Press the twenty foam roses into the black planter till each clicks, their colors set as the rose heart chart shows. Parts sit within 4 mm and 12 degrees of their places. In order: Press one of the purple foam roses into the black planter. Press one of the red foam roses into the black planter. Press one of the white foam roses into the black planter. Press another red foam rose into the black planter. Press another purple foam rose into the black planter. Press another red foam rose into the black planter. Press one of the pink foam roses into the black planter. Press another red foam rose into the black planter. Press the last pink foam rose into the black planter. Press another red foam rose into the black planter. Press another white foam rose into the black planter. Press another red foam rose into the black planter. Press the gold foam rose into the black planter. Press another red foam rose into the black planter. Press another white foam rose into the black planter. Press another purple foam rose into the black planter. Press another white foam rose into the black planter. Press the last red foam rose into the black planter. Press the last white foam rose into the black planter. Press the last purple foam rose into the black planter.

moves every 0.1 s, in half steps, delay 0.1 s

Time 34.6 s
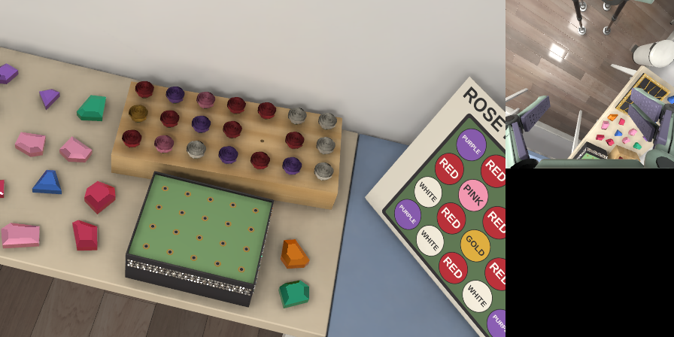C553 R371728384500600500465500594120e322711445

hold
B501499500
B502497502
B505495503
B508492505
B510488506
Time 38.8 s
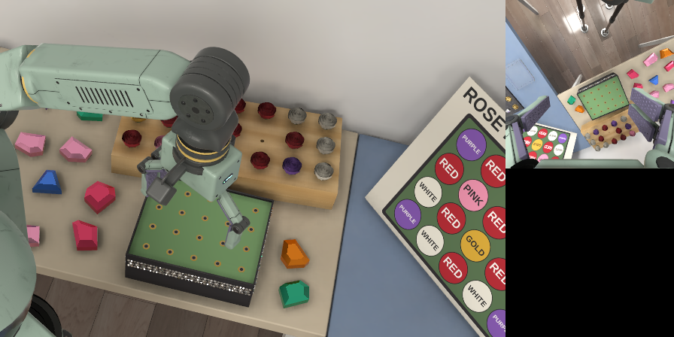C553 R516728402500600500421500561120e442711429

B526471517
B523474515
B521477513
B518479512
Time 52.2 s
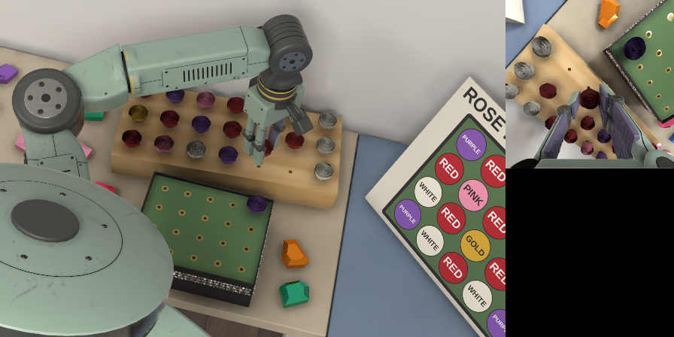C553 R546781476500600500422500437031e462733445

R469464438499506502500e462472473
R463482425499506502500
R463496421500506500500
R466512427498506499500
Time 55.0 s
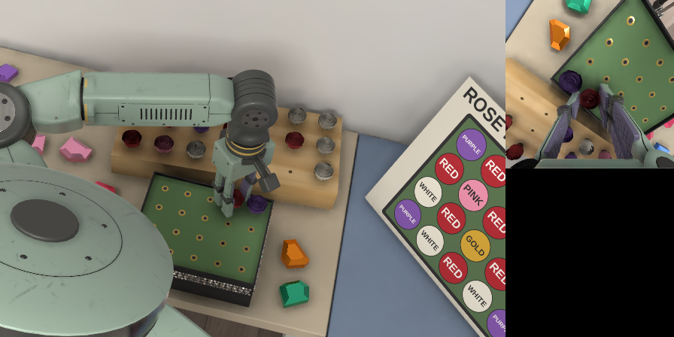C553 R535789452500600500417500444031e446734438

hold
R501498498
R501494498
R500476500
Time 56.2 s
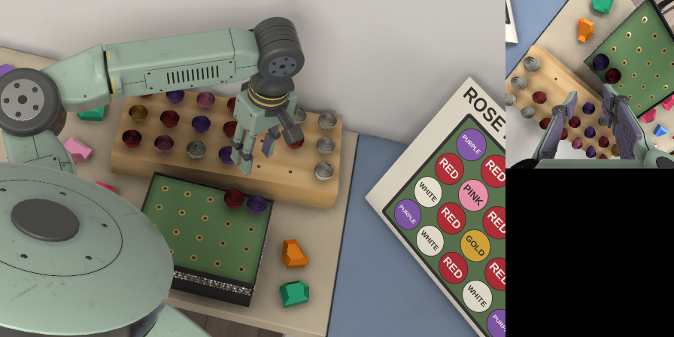C553 R543774467500600499418499442042e458729442

R553502596503496499500
R553502596
R551504595503496499500
R551510595503496499500
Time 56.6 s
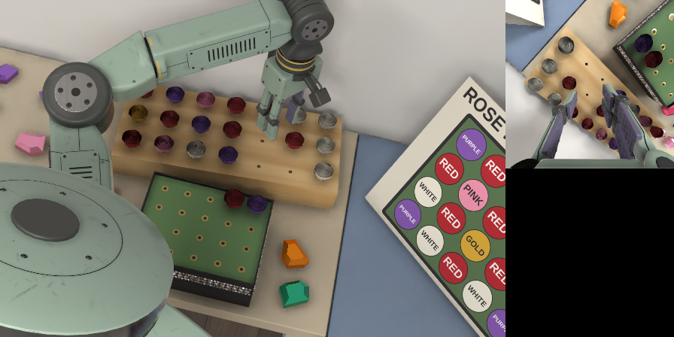C553 R554774487500600499420499440043e474731448

R548520588503496499500
R536542565
R522560538503498499500
R509554517
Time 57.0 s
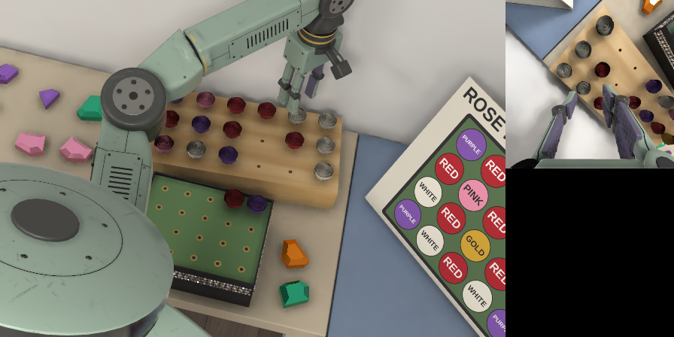C553 R562776502500600499421499438042e493736451

R501536505503498499500
R499518502
hold
hold
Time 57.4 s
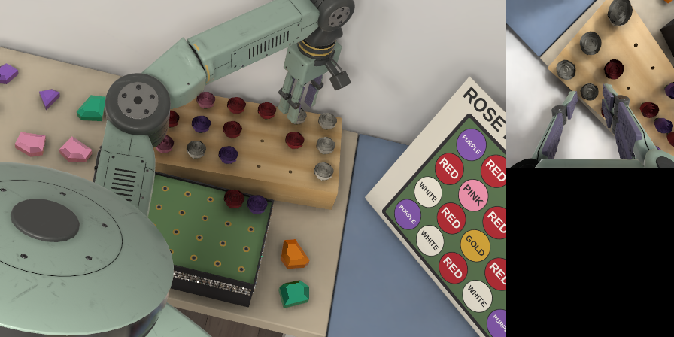C553 R564786506500600500422500437043e493740452

hold
hold
R503516499
R503530499
R503534499
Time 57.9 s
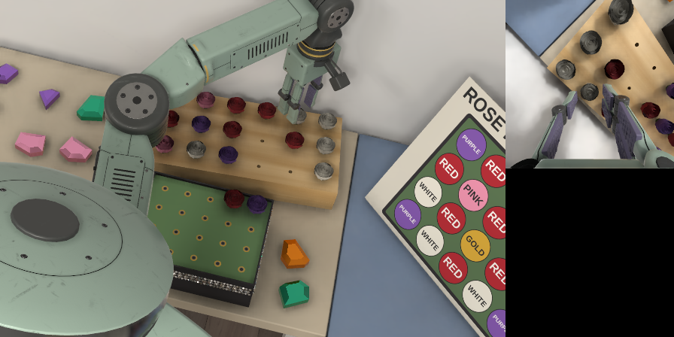C553 R564787506500600500422500437043e492740452

R500524500500500500481
R500516500
hold
R500504500
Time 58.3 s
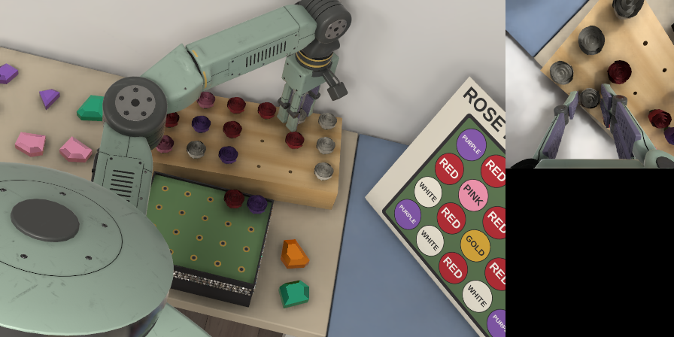C553 R564792505500600500422500437035e492743453

hold
hold
R500500500
R500498500
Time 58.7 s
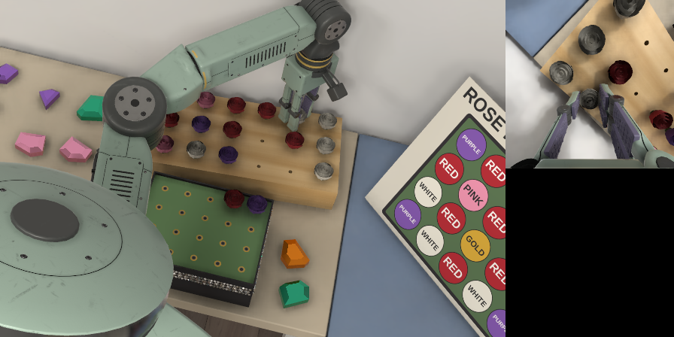C553 R564793506500600500422500437031e492743453

R500490500
R500464500
R499440497
R490430485
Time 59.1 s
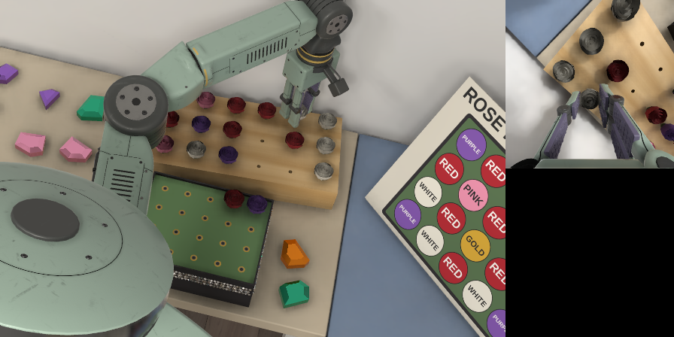C553 R564788506500600500422500437031e492741453

R478432471500502500500
R459448451
R447464432500504500500e417468484
R439482423499504502500e406472478
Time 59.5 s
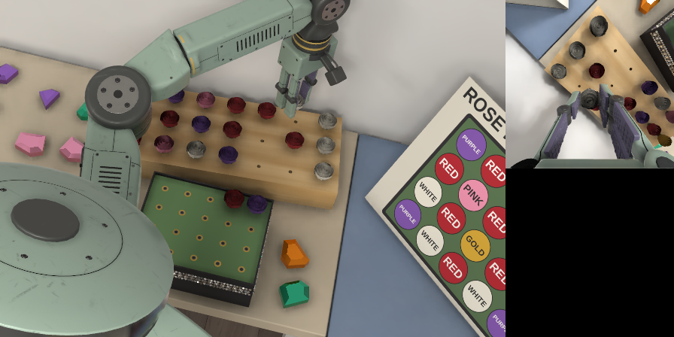C553 R559776498500600501422501438031e486734450

R435492416497504501500
R437498417
R435502416497504501500
R436500419497504501500
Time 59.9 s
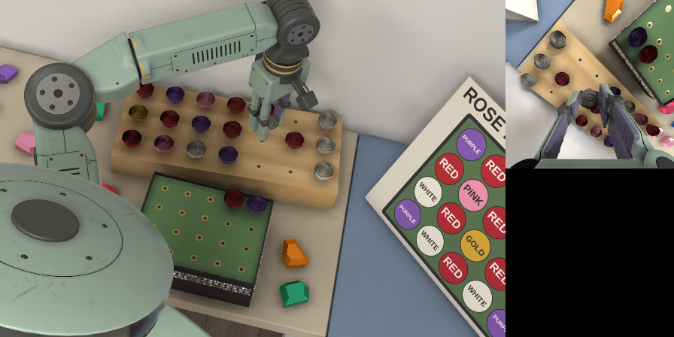C553 R546774481500600501420501440031e466730445

R436500419497504501500
R436502419497504501500
R438506420
R444512428497502501500
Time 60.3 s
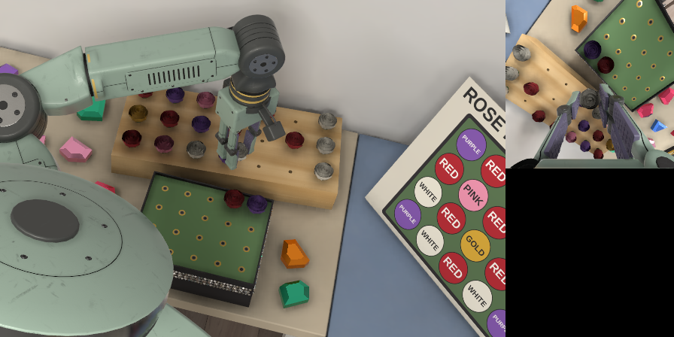C553 R533774464500600502418501443031e450729438

R454518441497502501500
R474524464
R490526485497502501500
R498518499
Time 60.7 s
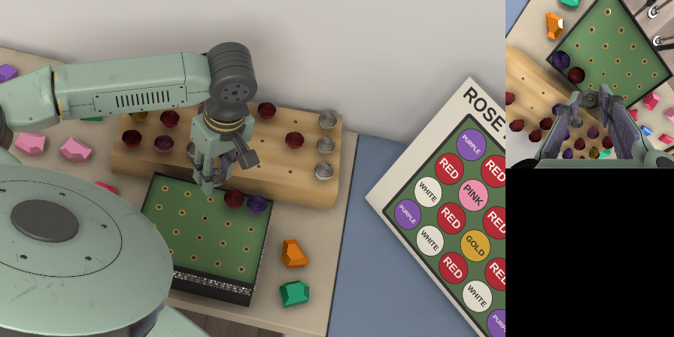C553 R525778454500600501418501443031e439731432

hold
hold
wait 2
R500504500
R500510500
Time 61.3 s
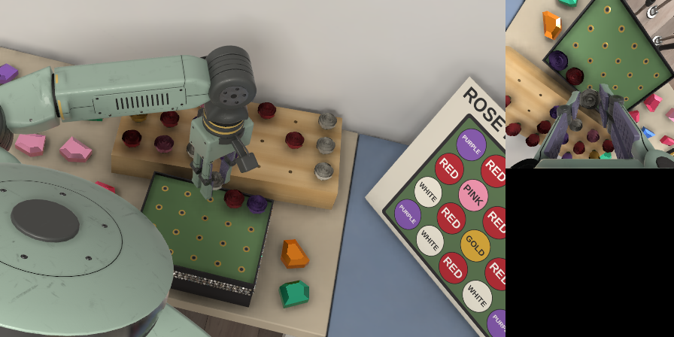C553 R525780454500600500417500444031e438732432

R500520500
R500526500
R500530500
R502530501
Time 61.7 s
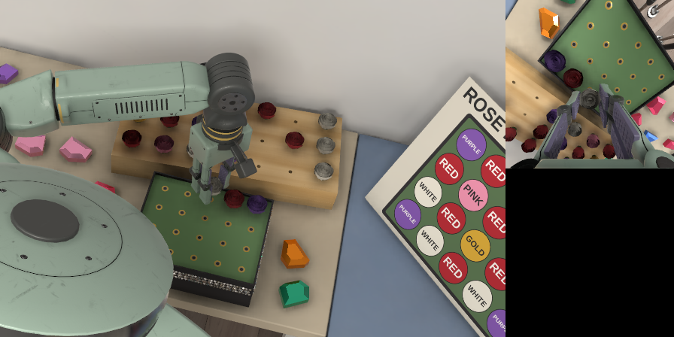C553 R525783454500600500417500444031e438733433

R502528501
R500524500
R500516500
hold
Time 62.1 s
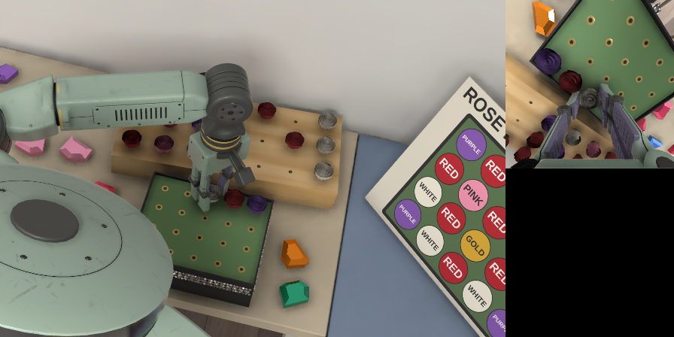C553 R525789454500600500417500444031e437736433

hold
R500504500500500500515
R500502500500500500511
hold
hold
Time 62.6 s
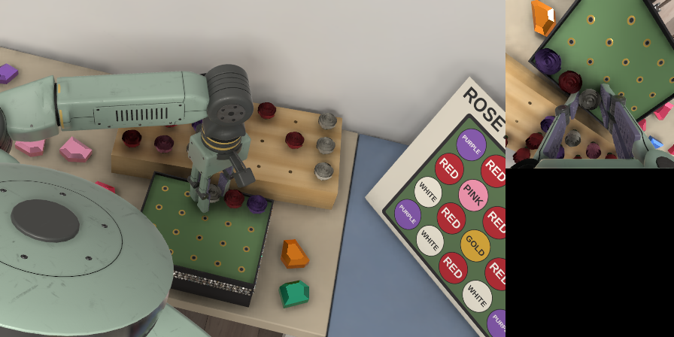C553 R525789454499600500417500444038e438736433

hold
R500494500
R500476500
R500458504
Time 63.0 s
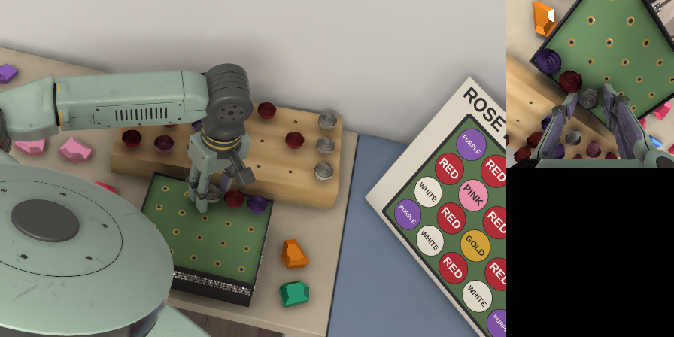C553 R525788454500600500417500444043e438736433

R488460528500498500500e498482492
R476472553
R463488576500496500500
R460496585500494500500
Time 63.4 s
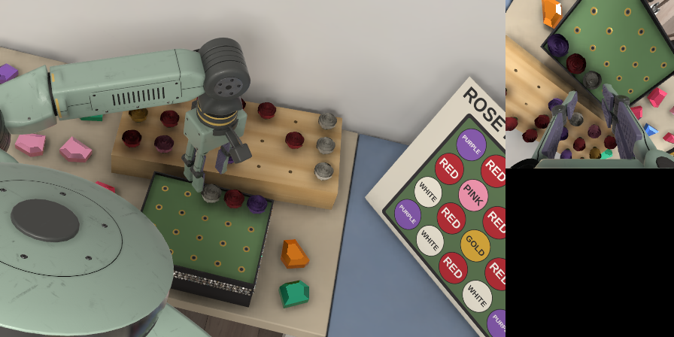C553 R522781462500600500418500443043e437733432

R458500589500494500500
R457500590502496501500
R457502593502496501500
R457502593502494501500
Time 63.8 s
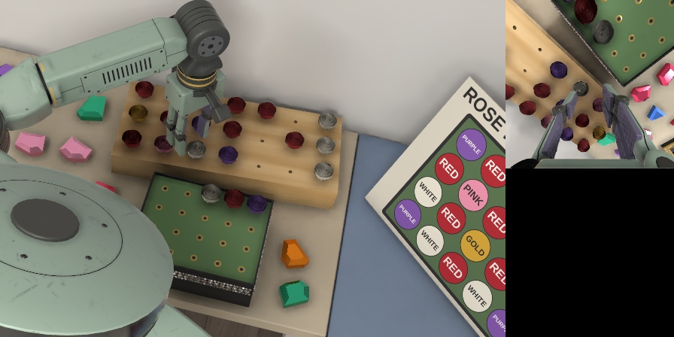C553 R514781477500600499420500440043e437736433

R463512580
R468520567502496501500
R481526540
R492524518503498499500
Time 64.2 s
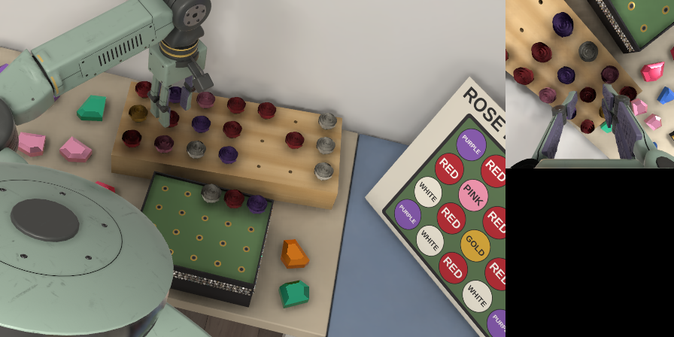C553 R505783496500600499422499437043e440739436

R500516504
R500506500
hold
hold
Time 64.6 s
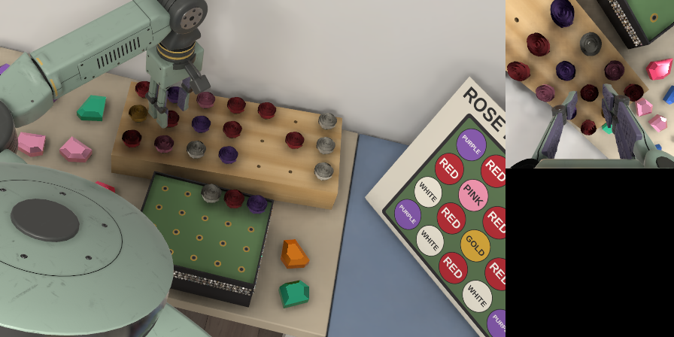C553 R505786497500600500422500437043e439740436

hold
R502514501
R502530501
R502534501
R500528500500500500481
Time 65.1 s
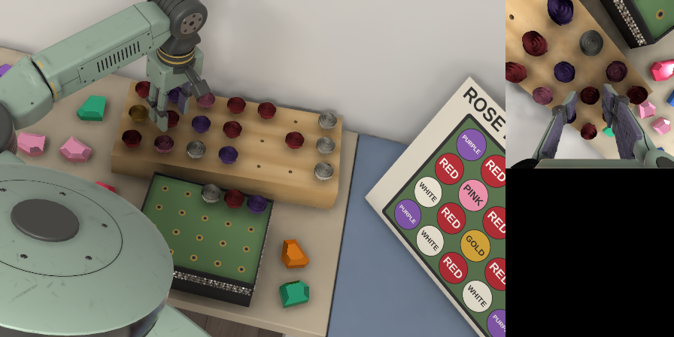C553 R505789497500600500422500437043e439742437

R498514499
R500506500
R500502500
hold
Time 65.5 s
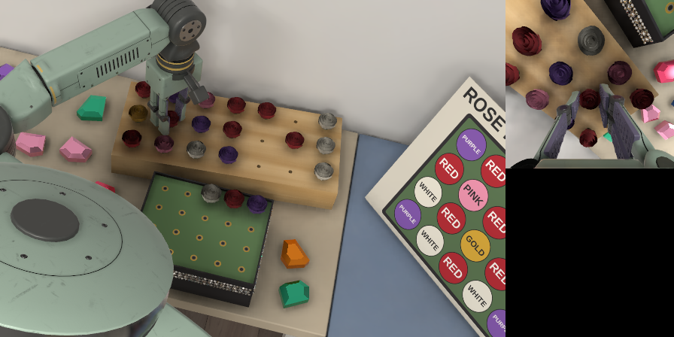C553 R505793497500600500422500437032e438743437

hold
hold
R500498500
R500490500
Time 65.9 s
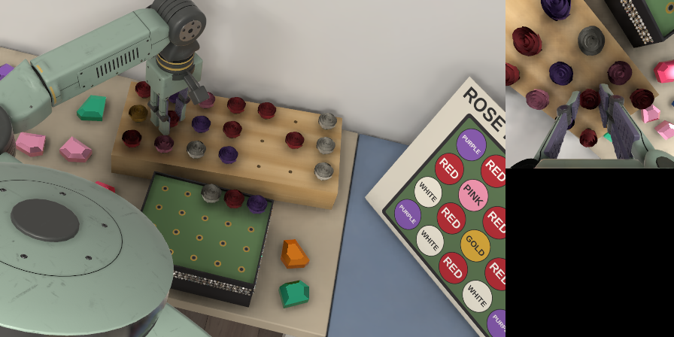C553 R505793497500600500422500437031e438744437

R500464500
R501440498
R505428484
R508434466499504502500
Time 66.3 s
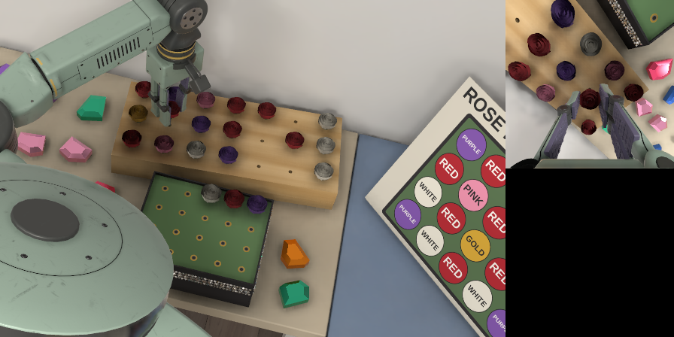C553 R505784496500600500422501437031e439740436

R514448441
R521464420500504500500
R523482409498506499500
R522494406
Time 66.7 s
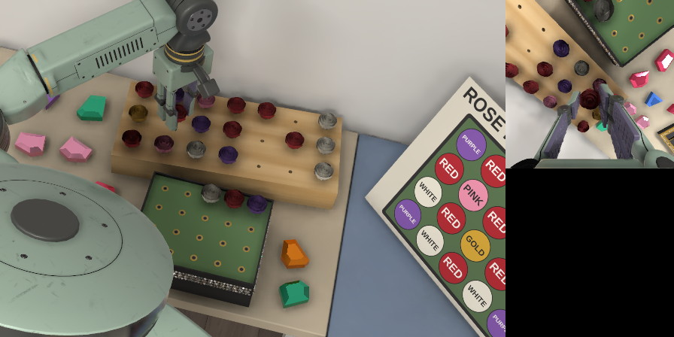C553 R509774483500600501421501439031e437734432

R524502403497504501500
R524504403498506499500e484484477
R521512413e486490480
R517520431498504499500e490500490
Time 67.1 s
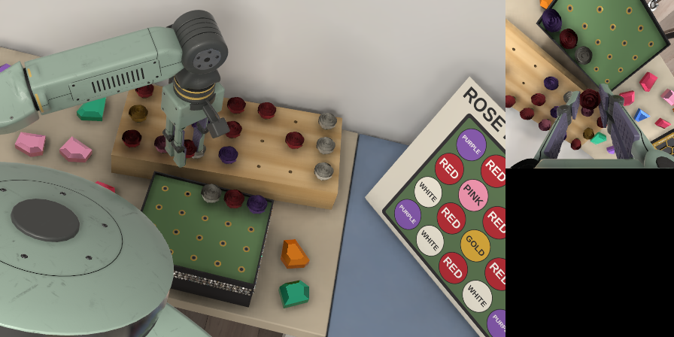C553 R513774464500600501418500443031e433731428

R511526458
R506524482
R501516498
hold
